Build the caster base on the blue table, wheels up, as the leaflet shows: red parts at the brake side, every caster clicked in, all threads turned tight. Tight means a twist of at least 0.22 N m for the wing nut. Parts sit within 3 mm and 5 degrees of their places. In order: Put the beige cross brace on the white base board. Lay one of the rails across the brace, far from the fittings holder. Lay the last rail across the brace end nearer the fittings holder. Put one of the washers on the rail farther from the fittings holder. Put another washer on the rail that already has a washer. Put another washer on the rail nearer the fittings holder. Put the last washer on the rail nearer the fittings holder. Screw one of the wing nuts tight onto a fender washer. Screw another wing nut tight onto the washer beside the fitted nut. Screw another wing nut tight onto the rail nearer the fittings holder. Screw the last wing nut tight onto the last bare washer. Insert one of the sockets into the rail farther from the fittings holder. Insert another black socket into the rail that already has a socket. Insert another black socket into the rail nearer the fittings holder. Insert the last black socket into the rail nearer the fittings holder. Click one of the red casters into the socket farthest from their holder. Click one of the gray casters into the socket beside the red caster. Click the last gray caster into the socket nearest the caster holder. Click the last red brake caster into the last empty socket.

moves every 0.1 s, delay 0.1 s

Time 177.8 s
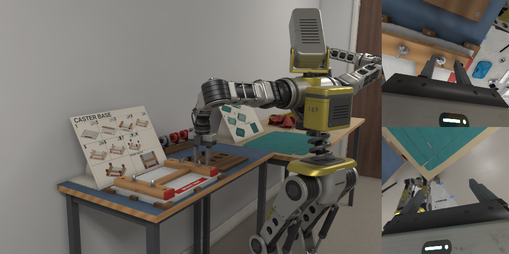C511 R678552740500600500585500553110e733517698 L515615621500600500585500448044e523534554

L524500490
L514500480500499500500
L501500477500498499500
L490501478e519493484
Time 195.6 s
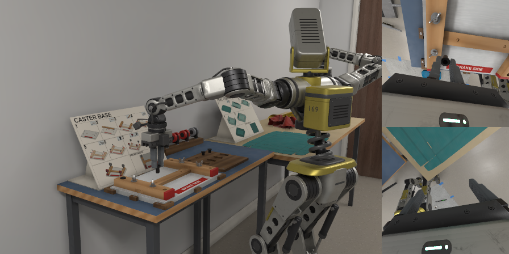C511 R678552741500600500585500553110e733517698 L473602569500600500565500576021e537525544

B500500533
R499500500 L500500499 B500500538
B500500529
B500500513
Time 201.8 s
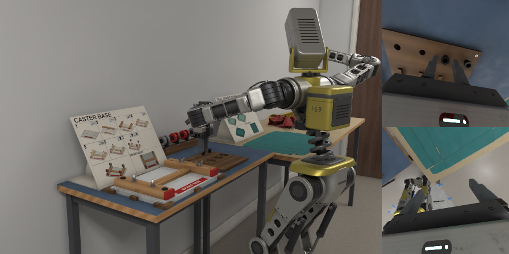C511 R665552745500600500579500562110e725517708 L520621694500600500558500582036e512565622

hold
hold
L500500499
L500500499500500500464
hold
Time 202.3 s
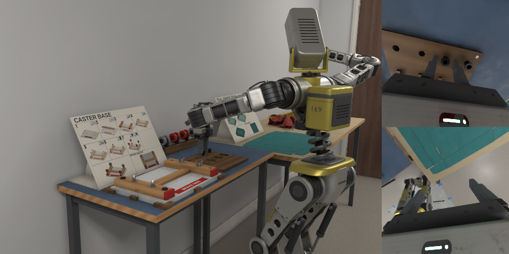C511 R665552745500600500579500562110e725517708 L520623694500600500558500582036e512566622

L500500500
hold
L500497500
L500489500
L498476498
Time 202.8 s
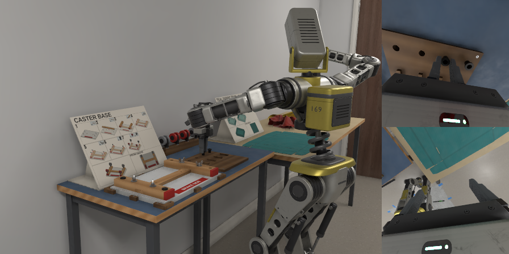C511 R665552745500600500579500562110e725517708 L520622694500600500558500582021e512565622

L495461493e492481494
L488456483e489477484
L477465468
L467480456
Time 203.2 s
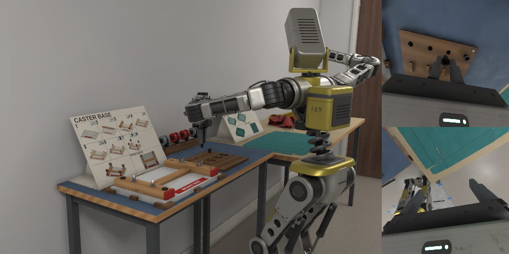C511 R665553745500600500579500562110e725517708 L517608690499600501558500582021e509559618

L462492449
L462498447
L461500447
L462501447499499499500
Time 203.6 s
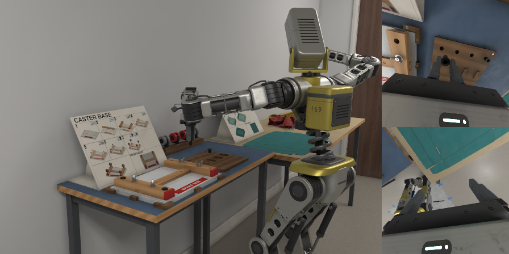C511 R665552745500600500579500562110e725517708 L502602670500600501558500582021e505554598

L462500449
L467500455
L475500466
L485500479
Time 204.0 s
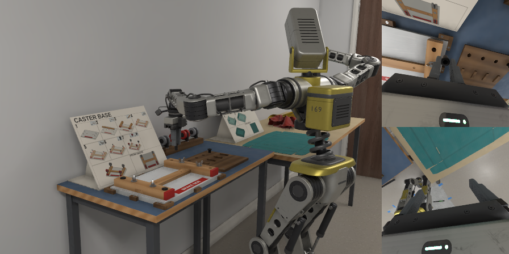C511 R665552745500600500579500562110e725517708 L487602650501600500557500582021e508551580

L493500491
hold
hold
hold
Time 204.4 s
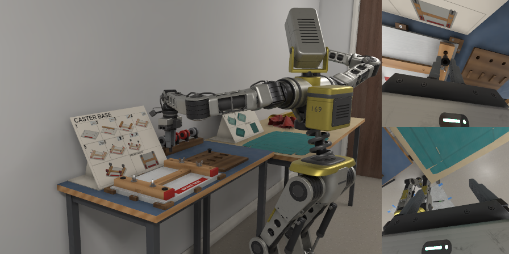C511 R665552745500600500579500562110e725517708 L481602643501600500557500582021e509549576

L502507500
L503515499500500501500
L503520499
L502520500
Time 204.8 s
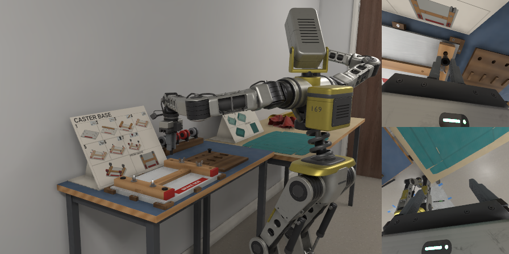C511 R665552745500600500579500562110e725517708 L482607642500600500557500582021e509550576

L501516500
L500511500
L500511500
L500513500e500499500
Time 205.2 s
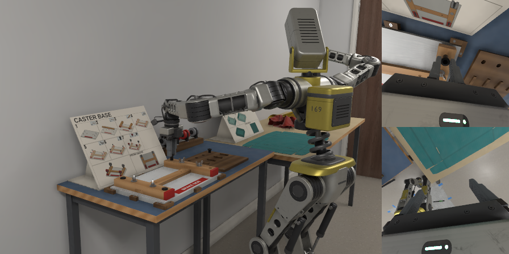C511 R665552745500600500579500562110e725517708 L483613642500600500557500582021e509552576

L500513500
L500509500
L501506500
hold
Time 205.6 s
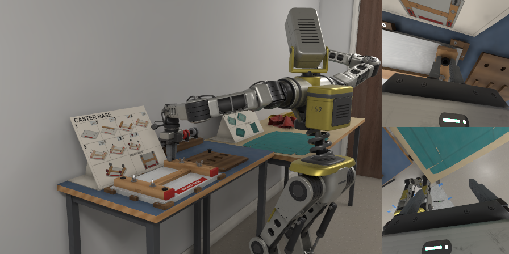C511 R665552745500600500579500562110e725517708 L483618642500600500557500582021e509552576

hold
L500500500
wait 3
L500500500500500500515
hold
hold
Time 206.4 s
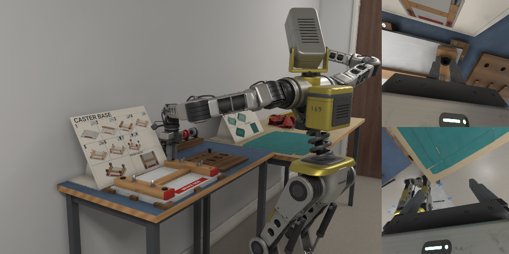C511 R665552745500600500579500562110e725517708 L483618642500600500557500582035e509552576

hold
L500497500
L500490500
L501482502
L504475506
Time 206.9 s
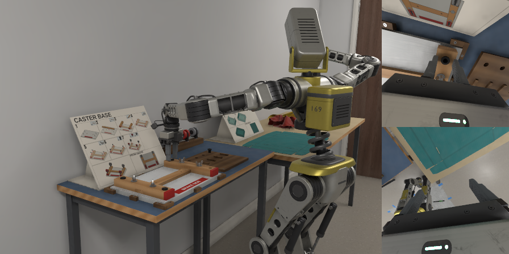C511 R665552745500600500579500562110e725517708 L483617642500600500557500582036e509552576

L509476513
L518486525500501500500
L525496536
L531501545
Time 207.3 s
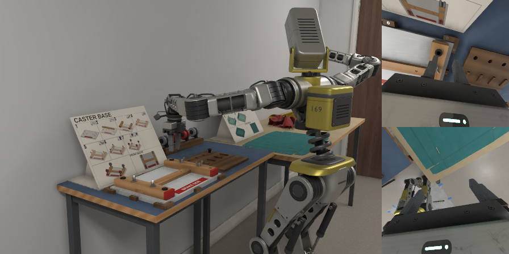C511 R665552745500600500579500562110e725517708 L487607648500600500557500582036e508551579

L535503550
L536504551e497510546
L536504551e500508548
L536505551e504510551
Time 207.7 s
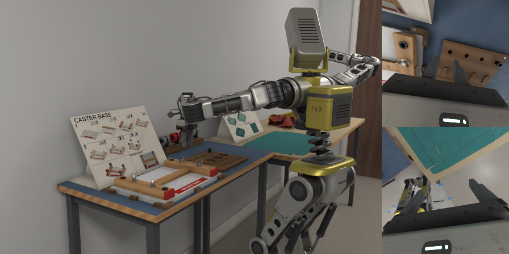C511 R665552745500600500579500562110e725517708 L501608669500600500558501582036e506556597

L536505551e508510551
L536505551e512507552
L535506549e515505549
L531510543
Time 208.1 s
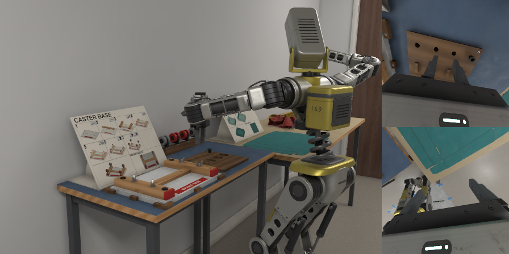C511 R665552745500600500579500562110e725517708 L517610691500600499558501582036e509560620

L524516534
L514523520
L506526509
L502520503
